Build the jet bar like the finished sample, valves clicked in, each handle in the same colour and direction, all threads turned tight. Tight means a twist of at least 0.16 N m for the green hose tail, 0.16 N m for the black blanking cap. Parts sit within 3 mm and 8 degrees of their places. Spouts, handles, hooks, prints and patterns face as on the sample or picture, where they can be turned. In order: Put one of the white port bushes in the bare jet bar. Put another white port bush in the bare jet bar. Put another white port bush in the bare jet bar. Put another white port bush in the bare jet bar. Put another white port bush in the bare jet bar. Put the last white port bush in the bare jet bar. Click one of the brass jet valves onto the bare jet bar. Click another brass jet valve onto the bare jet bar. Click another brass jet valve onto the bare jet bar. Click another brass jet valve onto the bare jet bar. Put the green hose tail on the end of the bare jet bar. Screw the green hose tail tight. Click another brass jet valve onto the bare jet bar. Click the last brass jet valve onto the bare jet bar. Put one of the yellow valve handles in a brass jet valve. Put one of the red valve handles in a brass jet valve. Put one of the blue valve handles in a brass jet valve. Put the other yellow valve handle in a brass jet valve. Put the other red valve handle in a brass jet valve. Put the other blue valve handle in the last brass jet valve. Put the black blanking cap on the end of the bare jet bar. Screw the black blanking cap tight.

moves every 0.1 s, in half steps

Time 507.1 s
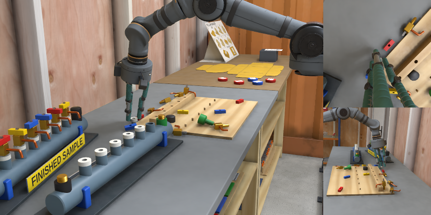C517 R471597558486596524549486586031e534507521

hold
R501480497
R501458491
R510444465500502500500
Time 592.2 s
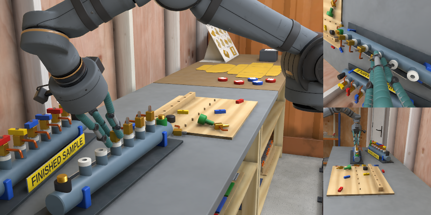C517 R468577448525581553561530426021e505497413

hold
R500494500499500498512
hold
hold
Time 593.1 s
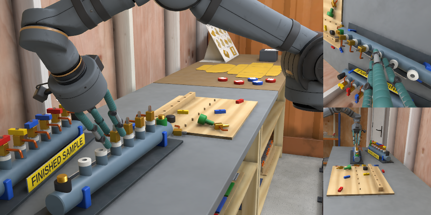C517 R468576448526581553561529426033e505497413

R492462481496496499520
R505446496493488498500
R520438523488480495500
R534434548485474492500
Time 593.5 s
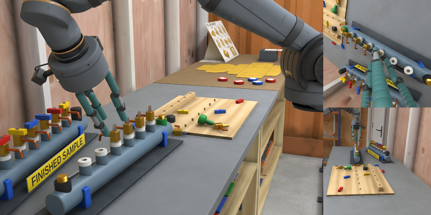C517 R469565448522583551568524431049e510489414

R542438560483470493500
R547452563483470493500
R547466565484470495500
R549482569484470495500
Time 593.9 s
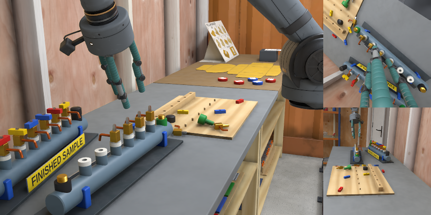C517 R479554462515589544584512447053e525475425

R550494572486468494500
R553506576486468496500
R553514576486468496500
R553522576489468497500
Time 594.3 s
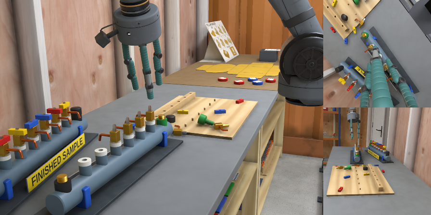C517 R490555479508593537595504468053e538468435

R553528576489468497500
R555530577489468499500
R556532579489466499500
R555532577489466499500
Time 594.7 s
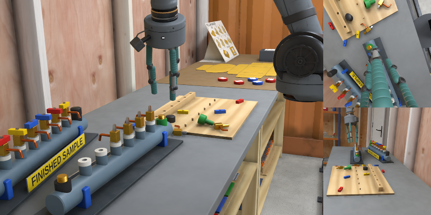C517 R502562496501595530600501493053e547465447

R553532578490466501500
R553530578490466503500
R555530577492466502500
R556532579494464502500
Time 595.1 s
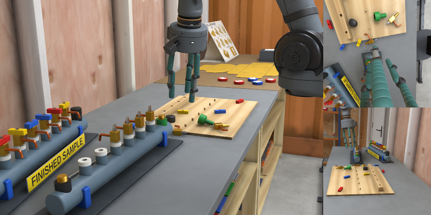C517 R514569513493597522598503519053e555465462

R553532578495464504500
R553534578493464504500
R553534578495464504500
R552536574495466506500
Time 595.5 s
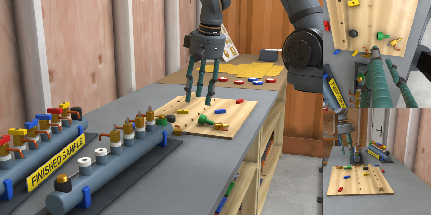C517 R526576530486598514589507545053e563469481

R548538567496466508500
R536536549498472507500
R522532529501482504500
R508518512
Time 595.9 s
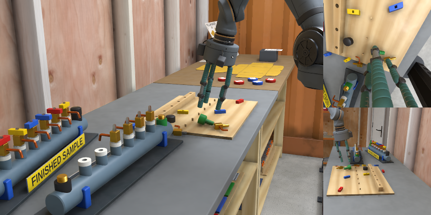C517 R534584542479597508578511561053e570474495

R501506502500498500500
hold
hold
hold
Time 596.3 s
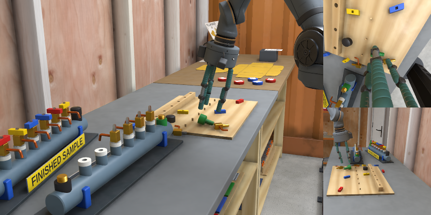C517 R534585542479597508578511562053e570475496

hold
hold
R505516496500498500500
R508534491
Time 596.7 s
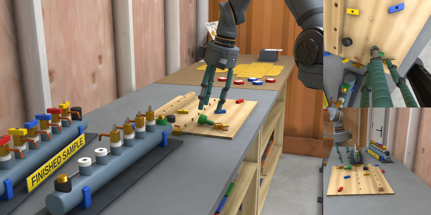C517 R535586541479597508577511562053e570475496

R503542495
R496540499
R494534500
R494528500
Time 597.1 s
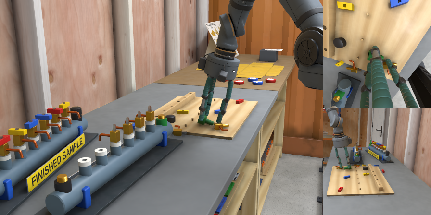C517 R534595541479597508577512563053e568479500

R498516501502500499500
hold
hold
R501500502500500500460
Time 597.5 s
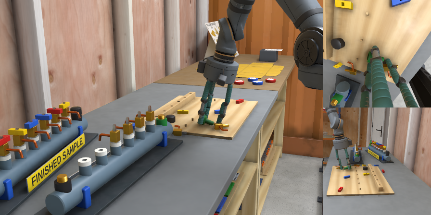C517 R534597541479597509577511563053e567480501

R501500502500500500460
R500500500500500500460
R500498500500500500460
R500500500500500500460
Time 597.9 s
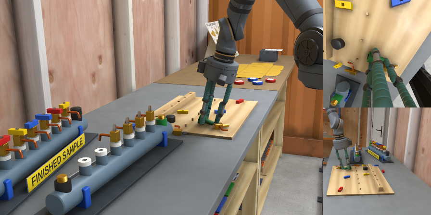C517 R534597541479597509577511563040e567480501

hold
hold
hold
hold
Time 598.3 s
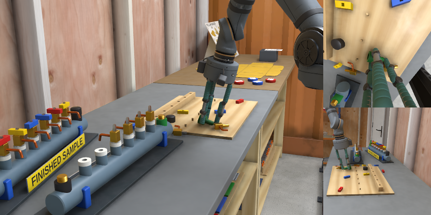C517 R534597541479597509577511563039e567480501

hold
R497478499497504505500
R494458495493510511500
R491458492488518516500
